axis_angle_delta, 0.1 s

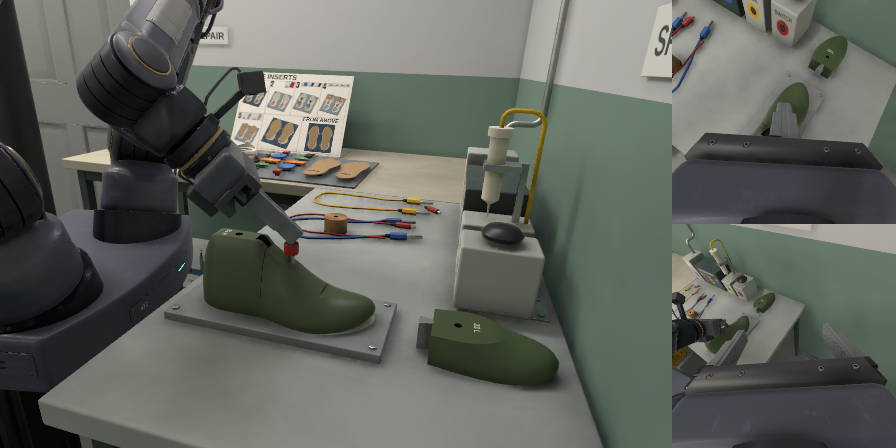R 340 -488 326, 77 35 -54, 40 -92 -3, 110. L 418 -173 118, 66 21 -72, 31 -95 1, 0. Camera 498 -640 301, -5 94 -34, 100 7 3

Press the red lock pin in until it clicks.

right position: 0.0 0.0 0.0
left position: -0.1 0.1 -1.1; rotation: 0.28 0.94 -0.21 0.4
